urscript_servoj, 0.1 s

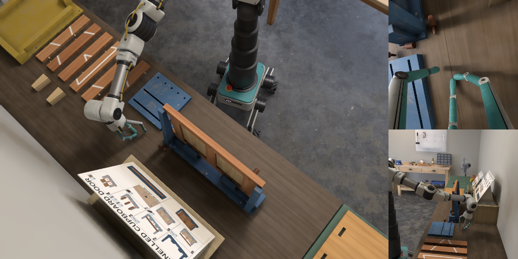R joints 63 24 -60 34 77 -86 66, 666 -312 815, -14 26 -96, 45 -84 -29, 26, tips 0 -45 200, 5 5 201, -6 3 200. Torso joints 459. Base. Camera 1041 252 2255, -31 -20 -93, -37 93 -8
servoj([1.0977, 0.4143, -1.0485, 0.6001, 1.3421, -1.4943, 1.1596])
rq_move(217)
set_thumb([0.000, -0.045, 0.200])
set_index([0.005, 0.005, 0.201])
set_middle([-0.006, 0.003, 0.200])
set_torso([0.459])
set_base([0.000, 0.000, 0.0000])

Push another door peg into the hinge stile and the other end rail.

servoj([1.1033, 0.4218, -1.0791, 0.6104, 1.3108, -1.5023, 1.0203])
rq_move(216)
set_thumb([0.000, -0.044, 0.200])
